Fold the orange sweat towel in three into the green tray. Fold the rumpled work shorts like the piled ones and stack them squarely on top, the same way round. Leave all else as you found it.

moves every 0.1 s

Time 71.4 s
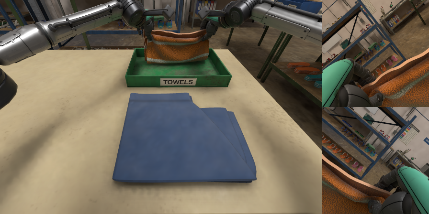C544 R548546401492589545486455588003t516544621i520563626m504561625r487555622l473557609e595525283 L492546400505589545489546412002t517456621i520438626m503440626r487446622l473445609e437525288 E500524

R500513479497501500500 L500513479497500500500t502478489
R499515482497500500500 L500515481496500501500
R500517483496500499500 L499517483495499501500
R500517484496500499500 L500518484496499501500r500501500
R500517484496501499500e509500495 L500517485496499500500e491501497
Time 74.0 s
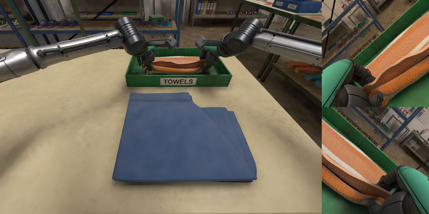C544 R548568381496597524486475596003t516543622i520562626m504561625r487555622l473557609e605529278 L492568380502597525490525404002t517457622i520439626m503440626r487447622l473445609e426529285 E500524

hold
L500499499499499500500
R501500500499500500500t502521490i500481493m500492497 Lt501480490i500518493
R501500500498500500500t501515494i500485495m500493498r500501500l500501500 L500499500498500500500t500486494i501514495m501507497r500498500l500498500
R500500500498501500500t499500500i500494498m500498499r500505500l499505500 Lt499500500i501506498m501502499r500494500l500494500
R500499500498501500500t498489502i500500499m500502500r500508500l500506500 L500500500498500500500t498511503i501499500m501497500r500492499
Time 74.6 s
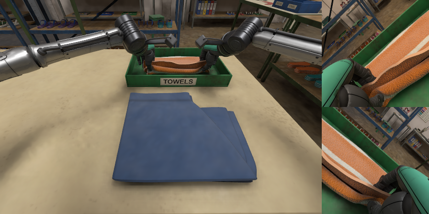C544 R548568381497597522487478597006t516541623i521562626m504561625r487558622l472560609e605529278 L492568380502597522490523403005t518459622i521438626m504439626r487443622l473441609e427529286 E500524

R500499499498500499500m500501500r500505500l500505500 L500500499498500500500i500500499m500499500r500494500l500494500
Rt499486502i500504500m500506500r500507500l500507500 L500500499498500501500t497515502i500495500m500494500r500492500l500493500
R500500499498500500500t500491501i500503500m500503500r500503500l500504500 L500499499498500501500t498507501i500499500m500499500r500497500l500496500
R500500499t500493500i500506500m500506500r500506500l500507500 L500499499t499507500i500494500m500494500r500494500l500493500
R500499499498500500500t500499500i500502500m500502500r500502500l500503500 L500499498499500500500t500500499i500499500m500499500r500498500l500497500
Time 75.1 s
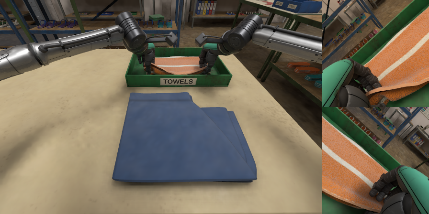C544 R548568380497598519487481597026t515525624i521567625m504566625r487567622l472569609e604528278 L492568379502598519490519402024t514474625i521434625m504434626r487434621l472432609e428529286 E500524

Rt500496500i500506500m500506500r500506500l500506500 L500499498498500500500t501505500i500493500m500493500r500493500l500493500
R500498498498500500500t500498500i500503500m500503500r500503500l500503500 L500499498t501501500i500499500m500499500r500498500l500498500
R500499498498500500500t500494500i500506500m500507500r500507500l500506500 L500499498498500500500t500506500i500494500m500494500r500494500l500494500
R500499498t500498500i500502500m500502500r500502500l500502500 L500500498498500500500t500501500i500499500m500499500r500499500l500498500
R499499498499500499500t500494500i500506500m500507500r500506500l500506500 L500499498498500500500t500506500i500493500m500493500r500494500l500493500
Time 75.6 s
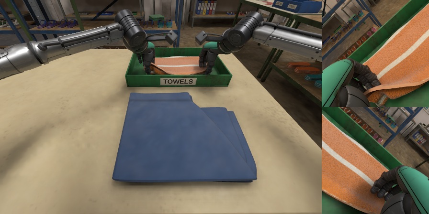C544 R549568380497599516486483598037t515521624i521573625m504573625r487573622l472575609e603528279 L492568378502599516490516402034t515478625i521429625m504429626r487428622l472426610e428529286 E500524

R500499498498500499500t500498500i500502500m500502500r501502500l500502500 L500499498498500500500t500501500i500498500m500498500r500499500l500499500
R500497498495500499500t500494500i500506500m500506500r501506500l500506500 L500496498496500501500t500507500i500494500m500494500r500494500l500494500
R500495498493500499500t500498500i500502500m500502500r500502500l500502500 L500494498493500501500t500502500i500499500m500499500r500499500l500499500
R500491497492501499500t500495500i500505500m500505500r500505500l500505500e491490505 L500491497492500501500t500507500i500494500m500494500r500494500l500494500
R500489496492500499500t500498500i500502500m500502500r500502500l500502500 L500489496492500501500t500501500i500499500m500499500r500499500l500499500e510490502
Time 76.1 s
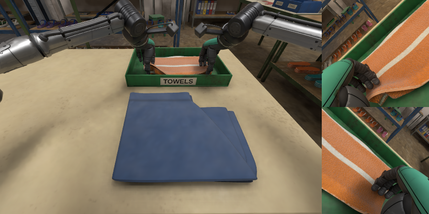C544 R548566378499600506487493599049t514515624i521579625m504579625r488580622l472582610e601526280 L492566377501600506490506401047t515484625i521422625m504422626r487422622l472419610e431527287 E500524

R500486495493500499500t501496500i500503500m500503500r500503500l500503500 L500487495493500501500t500505500i500495500m500495500r500495500l500495499
R499485494495500500500 L501485494495500501500t500501500i500499500m500499500r500498500l500499499
R499484494497500500500i500502500m500502500r500502500l500502500 L501485493t500503500i500497500m500497500r500497500l500497500
R500483494t500499500 L499482494
R500480493 L499480494t500502500i500498500r500498500
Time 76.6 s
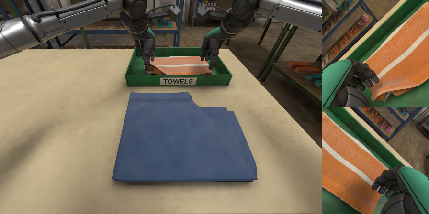C544 R548558375500600500486500599055t515512624i521582625m504582625r488582622l472585610e599522281 L492558374500600500490500400054t515488625i521419625m504419626r487418622l472416609e433523287 E500524

R500478492 L500478492
R501476491 L501476490
R500474490 L500474489
R500471487 L500471488e497485496
R500469485e504485493 L500469486e497482495
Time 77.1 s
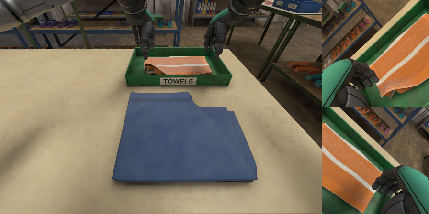C544 R549547370500600500486500599055t515512624i521582625m504582625r488582622l472585610e601518279 L493547369500600500490500400055t515488625i521418625m504418626r487417622l472416610e432517285 E500524

R500466484 L500467484
R500467484 L499467483
R500478489 L499479488
L500491496
R500499500
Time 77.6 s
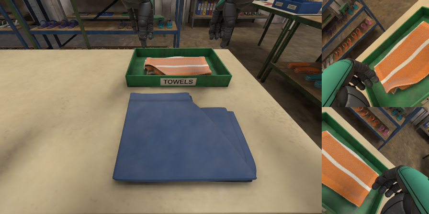C544 R549535365500600500486500599055t515512624i521582625m504582625r488582622l472585610e602513276 L493535364500600500490500400055t515488625i521418625m504418626r487417622l472416610e430512284 E500524

hold
hold
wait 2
R500499499
hold
hold
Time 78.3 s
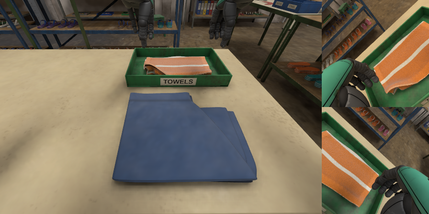C544 R549535364500600500486500599055t515512624i521582625m504582625r488582622l472585610e602513276 L493535364500600500490500400055t515488625i521418625m504418626r487417622l472416610e430512283 E500524

hold
R499501503 L500501502499500500500t500499500i500501500r500501500l500501500
R498503508 L500503506498500501500t500497500i500503500m500503500r500503500l500502500
R497506514500499500500 L501506512496501501500t501495500i500502500m500502500r500504500l500503500
R497508519 L501509517494501501500t501487499i500506500m500504499r500506500l500506500
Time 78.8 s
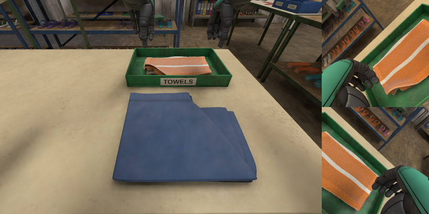C544 R548536368500600500485500599055t515512624i521582625m504582625r488582622l472585610e600513278 L493537367499600496489496401049t515485625i521420625m504420626r487421622l472419610e434512285 E500524

R495512523500498500500 L502512521493502501500t500497500i500504500m500505500l500503500
R495515525 L502513523492502501500t500496500i500505500m500505500r500505500l500504500
R495516524501498500500 L502514522492502501500t500497500i500505500m500505500r500505500l501504500
R496516521 L502514520493502501500t500496500i500506500m500506500r500505500
R497516519501498500500 L501512515495501501500t500496500i500505500m500506500r500505500l500508500
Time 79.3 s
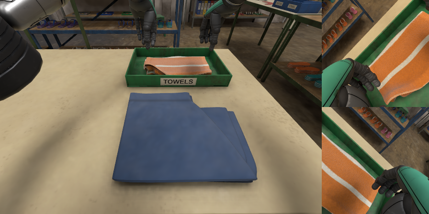C544 R545544380500600500483500598055t515512624i521582625m504582625r488582622l472585610e591517284 L493544376498598482486482403033t515477624i521429626m504429626r487429622l473425610e454514287 E500524

R497518518500498500500 L500507508497500501500t500496500i500506500m500505500r500505500l500504500
R498515513 L499502503t500496500i500505500m500505500r500505500l500504500
R498508506 Lt500498499i500502499m500501499l500503500
Lt500489498i500506499m500504499
Lt499498500i500501500m500501500
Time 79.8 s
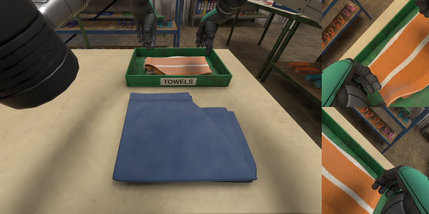C544 R544549385500600500481500598055t515512624i521582625m504582625r488582622l472585610e585519286 L493546378497598480486480403018t515469623i521436625m504435625r487434622l472432610e468514286 E500524

Lt500495499i500503500m500502500
L500500500t500504501i500498500m500500501
hold
R500499500
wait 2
R500500500 L500500500t500499500i500499500m500502499r500501500l500501500
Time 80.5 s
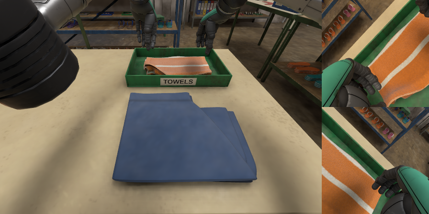C544 R545549385500600500481500598055t515512624i521582625m504582625r488582622l472585610e585519286 L493546378497598480486480403021t515471624i521435625m504435626r487434622l472432610e467514286 E500524

R500502501 L500502502501501500500t500495500i500503500m500506499r500505500l500506500e493502501
R500504502500499500500e498499501 L500505504502501499500
R499508504e497500501 L499510507504501499500t500496500m500504500r500505500l500505500
R499510506501499500500 L500514510505501499500t500497500i500503500
R499514506501499500500 L500517511507502498500i500503500
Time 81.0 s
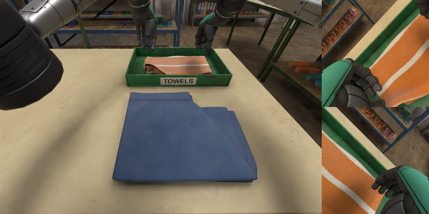C544 R544552386500600500480500598055t515512624i521582625m504582625r488582622l472585610e584519287 L493550381497599486485486402010t515466624i521439625m504441625r487440622l472439610e461516287 E500524

R500515506500499500500 L500518511507502498500i500503500
R500517506500499500500 L499519509508502498500t500495499i500501500m500502500
R499517506 L500521507507501498500t499500500m500501500
R499519505500499499500 L500521506505501499500t500497499i500501500
R500519504 L500521505503500499500t500502500m500499500
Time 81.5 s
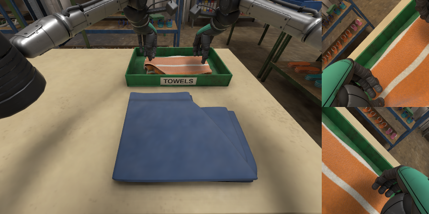C544 R544561389501600500478500598055t515512624i521582625m504582625r488582622l472585610e582524288 L493560386499600497482497402006t515463624i521441625m504442625r487441622l472439610e450523289 E500524

R501520503 L500520504502500499500
R501519503 L500519503502500499500
R500515502 L501515502
R499510501 L500511501501500500500
R500505500
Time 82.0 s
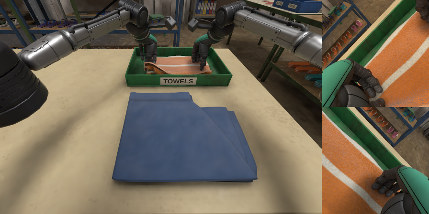C544 R544568391501600500478500598055t515511624i521581625m504582625r488582622l472585610e581528289 L493568387500600500482500402008t515465624i521442625m504442625r487441622l472439610e448528290 E500524

R500503500 Li500499500r500502500l500502500
Rm501501501 Lt500495499i500502500m500501500r500505500l500505500
R500503500500500500500i499501501 Lt501490497i500504499m500503499
Lt501488496i499506498
Ri500502500m500502500 Lt501493498m500503499r500502500l501502499
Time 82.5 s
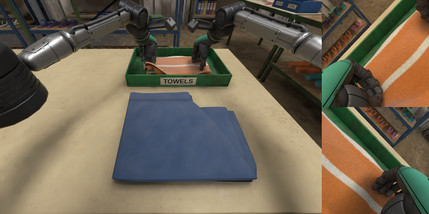C544 R544569391500600501478499598055t515511624i521581626m504582625r488582622l472585610e581528289 L493568388500600500482500402000t516456621i521445624m504444624r487446622l472444610e447528290 E500524

Lt500499500i500501500m500501500
Lt500502501
Ri500502500 Lt499509503i500497501m500497501r500495500l500494500
Rm500502501 L500500501i500497501m500497501
hold
hold
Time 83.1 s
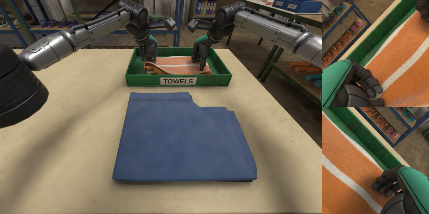C544 R544569391500600501478499598056t515511624i521582625m504582625r488582622l472585610e581528289 L493568388500600500482500402006t515464624i521442625m504443625r487442622l473439609e448528290 E500524

R500500500500500500500
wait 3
Lt501501500
hold
L500500499
L500500498499500500500
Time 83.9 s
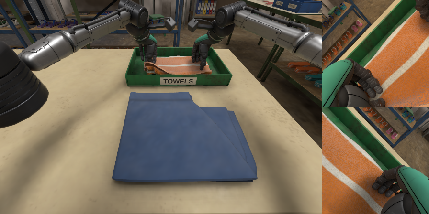C544 R544568391500600501478499598056t515511624i521583625m504582626r488582622l472585610e582528289 L493568387500600500482500402007t515465624i521442625m504442625r487441622l473439609e448528290 E500524

hold
Rm500502500
hold
R500500500
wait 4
Rm500501500 L500500499t500504500i500496500m500495500r500496500l500496500
Ri501500500 L500500497499500500500t500503500i500497500m500497500r500497500l500497500
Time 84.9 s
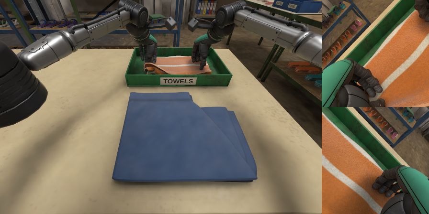C544 R544568391500600501478499598056t515512624i521583625m504583625r488582622l472585610e582528289 L493568387500600499482499402011t515466624i521440625m504440625r487439622l473437609e447528290 E500524

Rt501499500 L500499495497500501500t500504500i500496500m500496500r500496500l500497500
L500498494496500501500l500498500
L500498492495500501500t500503500
Ri499500500 L500499490495500501500t500501500
L500499489494500502500
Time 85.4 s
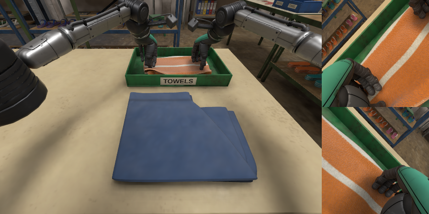C544 R544568391500600501478499598056t515511624i521583625m504583625r488582622l472585610e582528289 L493568383499600492482491402017t515470624i521437625m504437625r487437622l472434609e448527290 E500524

Rm501500500 L500498489493500502500
L500497489493500502500
L500498490493500501500
L499498490493500501500
Rm499500500 L499498490493500501500
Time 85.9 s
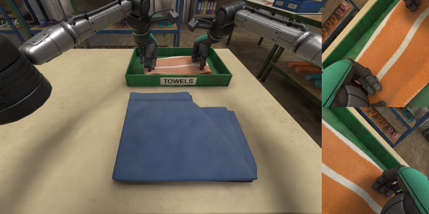C544 R544568391500600501478499598056t515511624i521582625m505582625r488582622l472585610e582528289 L493567377496598479482479404017t515469624i521437625m504437625r487437622l472434609e450526290 E500524

L500497490493500502500
Rt500500499 L500497489493500502500
L500496489493500502500
L499495489494500501500
L500492490495500501500
